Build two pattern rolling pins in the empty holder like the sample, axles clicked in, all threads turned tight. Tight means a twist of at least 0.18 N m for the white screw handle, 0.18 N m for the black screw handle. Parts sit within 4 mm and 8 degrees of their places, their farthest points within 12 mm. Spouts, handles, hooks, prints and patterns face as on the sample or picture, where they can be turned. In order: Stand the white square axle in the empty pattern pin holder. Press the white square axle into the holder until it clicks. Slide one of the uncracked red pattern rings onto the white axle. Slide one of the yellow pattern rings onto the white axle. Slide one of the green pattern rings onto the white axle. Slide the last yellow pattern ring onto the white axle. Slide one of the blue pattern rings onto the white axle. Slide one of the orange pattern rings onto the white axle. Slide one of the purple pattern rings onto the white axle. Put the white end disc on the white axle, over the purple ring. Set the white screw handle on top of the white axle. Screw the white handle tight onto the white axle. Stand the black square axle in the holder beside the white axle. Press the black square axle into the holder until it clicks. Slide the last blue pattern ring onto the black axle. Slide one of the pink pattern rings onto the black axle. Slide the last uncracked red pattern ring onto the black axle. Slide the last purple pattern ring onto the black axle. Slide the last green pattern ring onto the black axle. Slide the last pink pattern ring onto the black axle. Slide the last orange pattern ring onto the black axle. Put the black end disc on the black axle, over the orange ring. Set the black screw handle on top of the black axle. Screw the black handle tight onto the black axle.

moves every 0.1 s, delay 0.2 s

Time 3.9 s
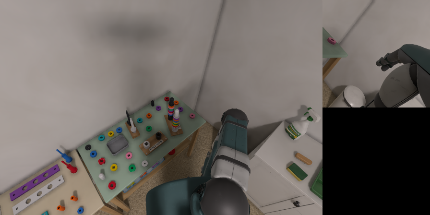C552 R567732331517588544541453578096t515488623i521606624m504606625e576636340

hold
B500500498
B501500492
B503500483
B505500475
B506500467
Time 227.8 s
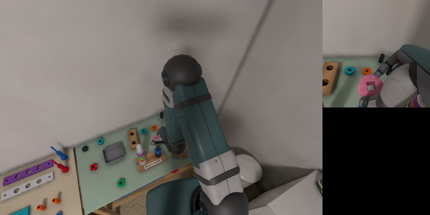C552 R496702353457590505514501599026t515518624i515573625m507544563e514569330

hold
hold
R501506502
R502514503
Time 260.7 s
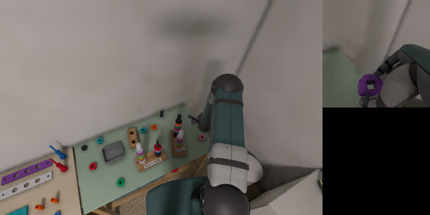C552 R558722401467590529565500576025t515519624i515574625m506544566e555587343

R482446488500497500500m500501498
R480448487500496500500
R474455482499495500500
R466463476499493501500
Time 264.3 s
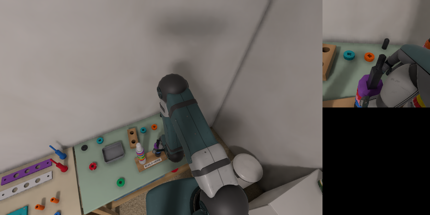C552 R497723353457590506514500599027t514518625i515575625m506545562e511592340

Rt500493500i500506500m500499505
Rt500496500i500504500m500498507
Rt501498500m500498508
Rt501500500m500500506
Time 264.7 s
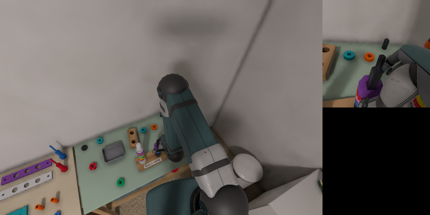C552 R497723353457590506514500599035t514512625i515581625m506543567e511592340

Rm500501505
hold
hold
R501493500
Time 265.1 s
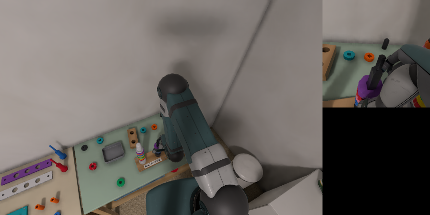C552 R497723353457590506514500599036t515512625i515581625m506543574e511592340

R500485500
R500477499
R499471500t500501500i500499500
R498471499500499500500
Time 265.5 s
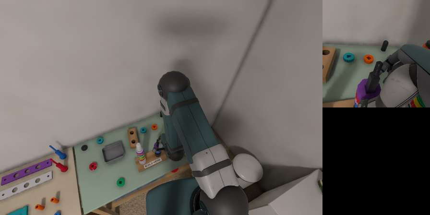C552 R497717353457590506514500599036t515512625i515581625m506543574e512585338

R495474497500497499500
R490477493501493497500
R485482486502489495500
R480495475502484494500
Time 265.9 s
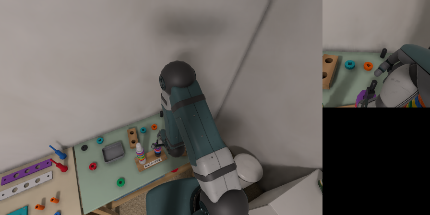C552 R495706352459591505509499600035t515512625i515581625m506543574e512572331

R478509465502481493500
R484521459501486496500
R492529456498492500500
R491527459497493501500
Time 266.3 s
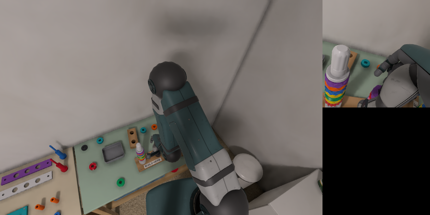C552 R488708338466594498485496599035t515512625i515581625m506543574e502575328

R487521465498491501500
R485515473499491500500
R483511481500491500500
R475514484501488499500
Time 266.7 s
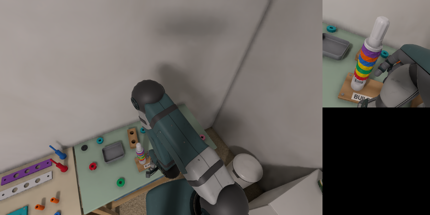C552 R483718322466594492473499596035t515512625i515581625m506543574e490589326

R465521483501485499500
R458527485500485498500
R454531489500486498500
R454533490500487498500
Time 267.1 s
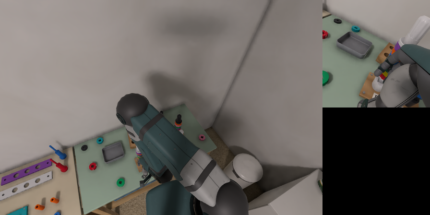C552 R469727315471595486454499589035t515512625i515581625m506543574e478596318

R454532490500488498500
R456530491500489499500
R462526492501491499500
R473519494500494499500
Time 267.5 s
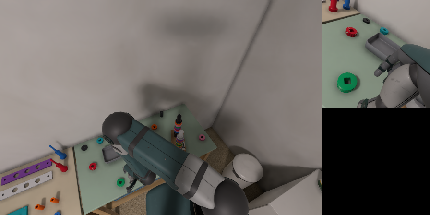C552 R450742311477595482439500579035t515512625i515581625m506543574e469606308

R483511496500496499500
R492505498
hold
hold
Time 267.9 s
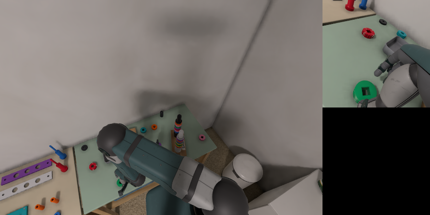C552 R441748309479596481433501575035t515512625i515581625m506543574e466610304

hold
R501507500
R501514500
R501516499
R500515500500501501500
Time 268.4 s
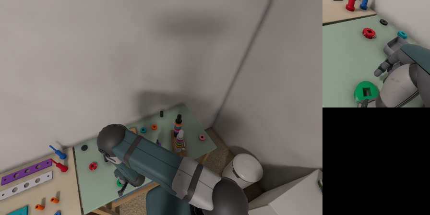C552 R441750309479596481434501575035t515512625i515581625m506543574e466613304

R501509500
R501503500500500500500
hold
Rt500505500i500495500
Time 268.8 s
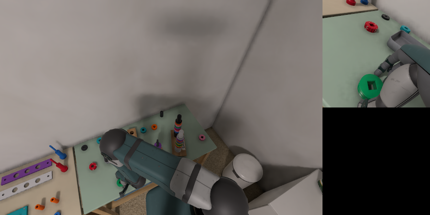C552 R441755309478596481434500575035t515512625i515581625m506543574e466618304

hold
Ri500495500
Rt500504500i500495500
Rt500504500
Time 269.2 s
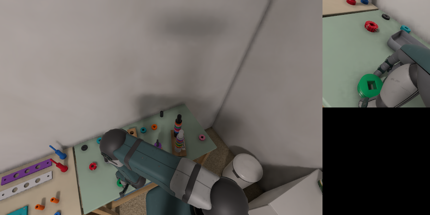C552 R441755309479596481434500575028t515517625i515576625m506543574e466618304

Rt500501500i501499500
Rt500505499i501495499m500500499
Rt500509498i501491498m500500497
Rt501510498i501490498
Rt501511498i501489498m500500497
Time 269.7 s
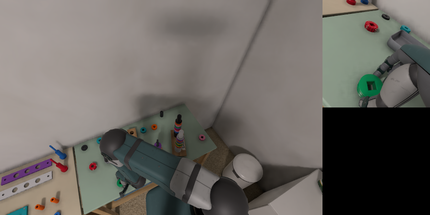C552 R441755309479596481434500575026t515518624i515574625m506543573e466618304

Ri501490499m500500497
Rm500500497
Rm500500497
R500500500500501501500
R501500500498504503500i501489498m500500497
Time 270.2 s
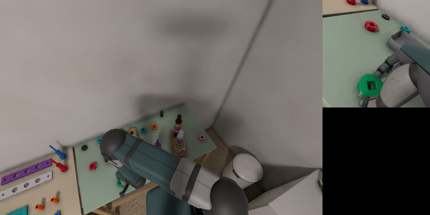C552 R441755309479596481434500575025t515519624i515574625m506544569e466618304

R501500500496507505500
R502500501494512509500m500500497
R503501501492514511500
R503501500494510508500
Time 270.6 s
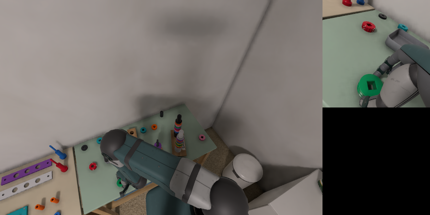C552 R441755309471593479440500580025t515519624i515574625m506544565e466620305

Rm500501499
R501501500500501501500
Rt501508499i501492499
Rt500503500i500497500
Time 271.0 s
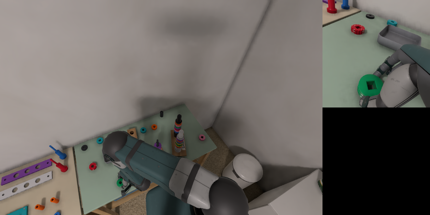C552 R442755309460588477450500587026t515519624i515574625m506544563e466623305

Rt500499500i500501500m500499501
Rt500497500i500503500
Rt500496500i500504500
hold
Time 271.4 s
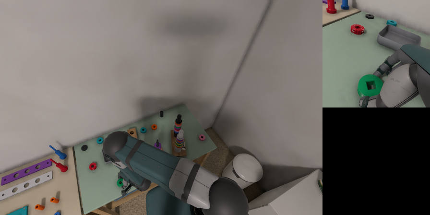C552 R442755309460588477450500587028t515517624i515575626m506544564e466623305

Ri500503500m500500503
Rm500500506
Rt500506500i500495500m500500510
Ri500495500
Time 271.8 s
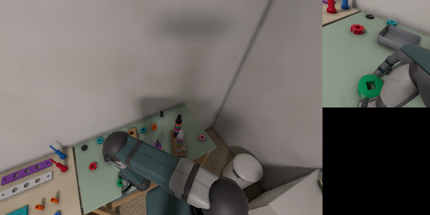C552 R442755309460588477450500587032t515514624i515579626m506543566e466623305

Ri500494500
Rt500501500i500498500
Rt500504499i501494499m500500499
Rt500509498i501490498m500500497
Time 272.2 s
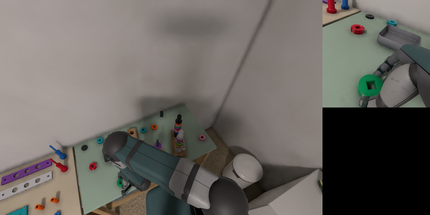C552 R442755309460588477450500587027t515518625i515576626m506543574e466623305

R500499500t500510498i501489498
R500493500t501511498i501489498m500500497
R500485501t501511499m500500497
R501473503500501500500m500500497
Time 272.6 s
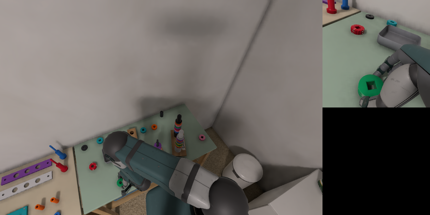C552 R442754309459588477450500587025t515519624i515574625m506543571e466622305

R502462507500502500500m500500497
R505455514500504500500
R507451520500506500500m500500497
R507451523500506500500
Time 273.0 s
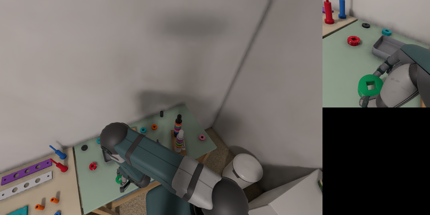C552 R443738312459588478453500588025t515519624i515574625m506543568e468606307

R508452524500506500500m500500497
R508452525500507500500
R508452525500507500500
R508451525500506500500m500501498
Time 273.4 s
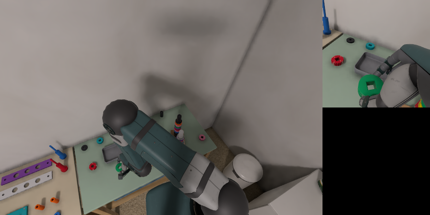C552 R446717323456588482462500593025t515519624i515574625m506544565e478584311

R508451525500506500500
R508452525500506499500
R510453526500506499500
R518457527500508500500
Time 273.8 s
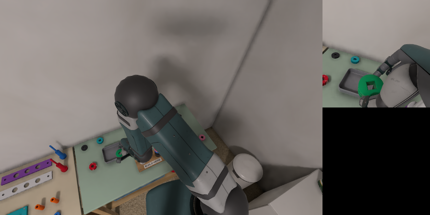C552 R449695334455588486471500596026t515519624i515574625m506544563e492563308

R528464526500510500500
R539479523500511500500
R547496519500512500500
R551510515500513500500
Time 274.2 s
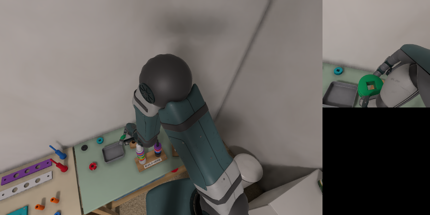C552 R463680346453588493487501599026t515519624i515574625m506544563e507550305

R551519511500513500500
R552523508500512500500
R551525508500512499500
R543526506500511499500
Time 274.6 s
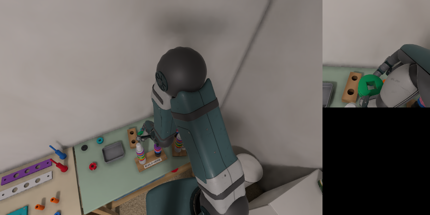C552 R482686350453588501504501600026t515519624i515574625m506544563e513554314

R533527505501509500500
R520523503501505500500
R508517502
R503509501
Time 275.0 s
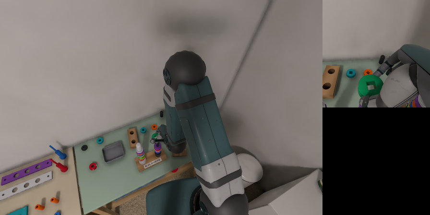C552 R496697352453588508517500599026t515519624i515574625m506544563e516565327

hold
hold
hold
R500507500500501501500
R500515500500502502500
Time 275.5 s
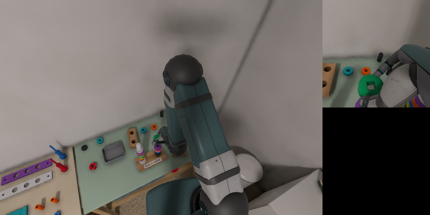C552 R497700353454588508517500599026t515519624i515574625m506544563e515567329

R500521501
R500525501
R501527500
R501527499
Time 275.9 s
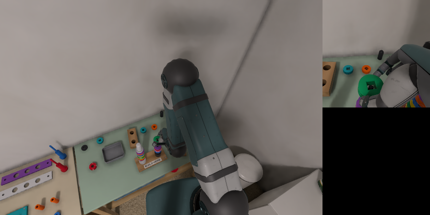C552 R497707353452588509519500598026t515519624i515574625m506544563e513577335

R500523500
R500517500
R501509500
R501503500t501508499i500492499
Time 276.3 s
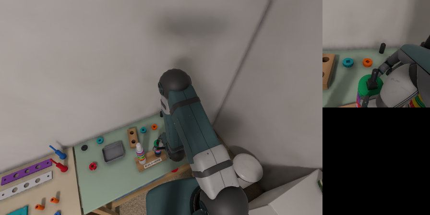C552 R497718353452588509519500598026t515519624i515574625m506544563e511588339

Rt500503500i500497500
R500500500t500499500i500501500
Rt500497500i501503500
Rt500495500i500505500
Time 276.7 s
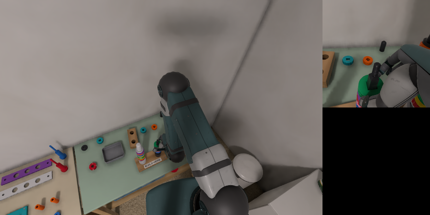C552 R497719353452588509519500598027t515518625i515575625m506544563e511589340

Rt500494500i500506500m500499505
Rt500496500i500504500m500498507
Rm500499509
Rm500500506
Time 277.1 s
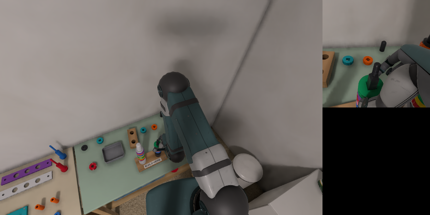C552 R497719353452588509519500598034t515513625i515580625m506544565e511589340

Rm500501504
Rm500501502
hold
Rt500501500m500500501
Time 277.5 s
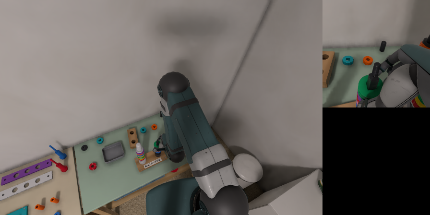C552 R497719353452588509519500598036t515512625i515581625m506544574e511589340

R500499500
R500493500
R501484501
R505470503500502500500
R509458507500504501500t500501500i500499500
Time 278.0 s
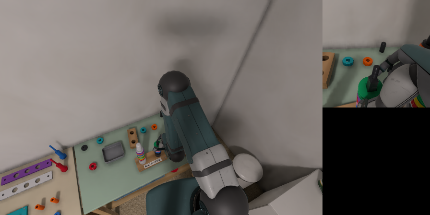C552 R497716353453588509519500598035t515512625i515581625m506543574e512585338

R516453513500506501500
R522452519500508501500
R525452521500509501500
R527453522501510501500
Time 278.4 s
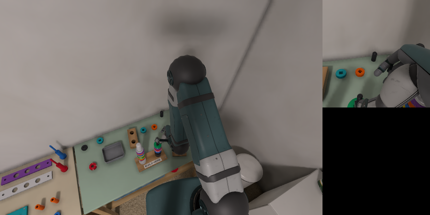C552 R503696359452587513528500596034t515513625i515581625m506543574e522564329

R530455522501511501500
R533459523501511501500
R540467523501513501500
R545475522501514502500
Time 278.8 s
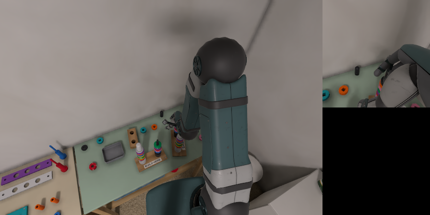C552 R516676369453586522543500590034t515513625i515580625m506543574e534547313

R542485518501513501500
R537494514501510501500
R531499511501509501500
R530503509501508501500
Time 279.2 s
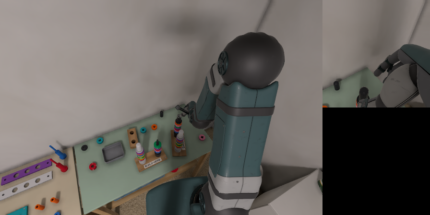C552 R533669377456584531559500581034t515513625i515580625m506543574e541543307

R536512510501509500500
R543522512501511501500
R541535510501511501500
R534545505502509501500
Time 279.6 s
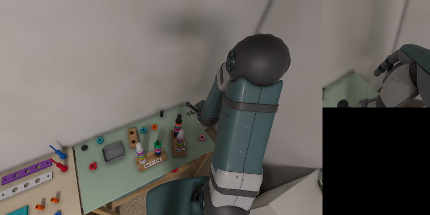C552 R548674383460583538570501572034t515513625i515580625m506543574e548548314

R526552501502507500500
R520556499501505500500
R518557498500505500500
R517557498501504500500
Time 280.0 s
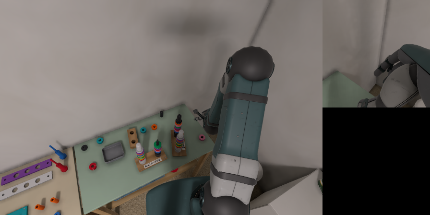C552 R559696384463582544577500564034t515513625i515580625m506543574e557567332

R517556498501504500500
R517556498501505501500
R517556498501505501500
R517555498501504500500
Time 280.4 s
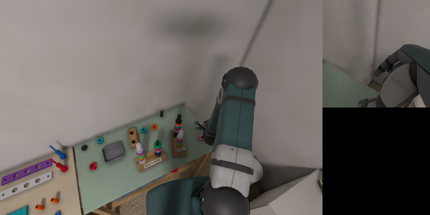C552 R566721384465581547581501559034t515513625i515580625m506543574e564592343

R516552498500504500500
R515546498500504500500
R511533499
R508520499
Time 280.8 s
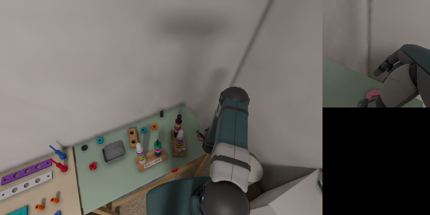C552 R573744384467580550584501554034t515513625i515580625m506543574e569615345

R504510499500501500500
R502503499
hold
hold
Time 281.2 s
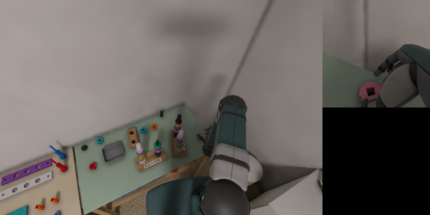C552 R575750384468580550585501552034t515513625i515580625m506543574e570621345

R500506500501501500500
R500513500502501501500
R500514500502501501500
R500510499
R500505499
